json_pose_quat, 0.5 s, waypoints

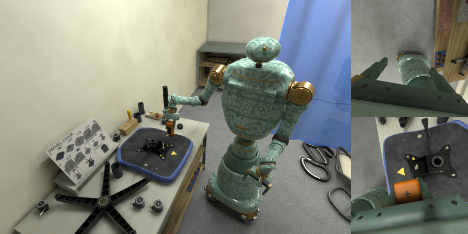R 339 -451 885, 41 11 -91, 27 -96 0, 42. L 364 196 778, -1 -15 -99, -8 -98 15, 110. Base. Camera 1148 309 1745, -62 -54 -57, -63 78 -5
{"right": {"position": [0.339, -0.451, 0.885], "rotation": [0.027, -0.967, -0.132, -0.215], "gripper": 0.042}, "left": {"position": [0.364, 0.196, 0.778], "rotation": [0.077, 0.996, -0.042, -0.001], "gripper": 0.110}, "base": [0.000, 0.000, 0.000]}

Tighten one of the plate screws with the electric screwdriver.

{"right": {"position": [0.340, -0.451, 0.879], "rotation": [0.027, -0.966, -0.131, -0.221], "gripper": 0.032}, "left": {"position": [0.365, 0.196, 0.778], "rotation": [0.076, 0.996, -0.041, 0.000]}}
